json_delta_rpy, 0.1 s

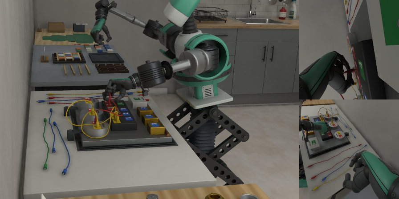R 395 -371 264, -40 15 -90, 76 61 -24, 11, tips 17 28 107, 17 66 108, 6 43 74, -10 40 66, -21 39 60. L 453 64 84, 60 60 -53, -75 66 -9, 1, tips 17 -34 106, 19 -56 108, 7 -45 65, -10 -42 57, -21 -42 52. Base. Camera 766 1971 680, -24 -93 -29, -97 24 4

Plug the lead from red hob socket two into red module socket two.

{"left": {"grip": 0.00, "thumb": {"thumb_x": -0.1, "thumb_y": -1.0, "thumb_z": -1.0}, "index": {"index_x": 0.0, "index_y": 0.0, "index_z": -1.0}, "ring": {"ring_x": -0.9, "ring_y": -1.1, "ring_z": -0.9}}}
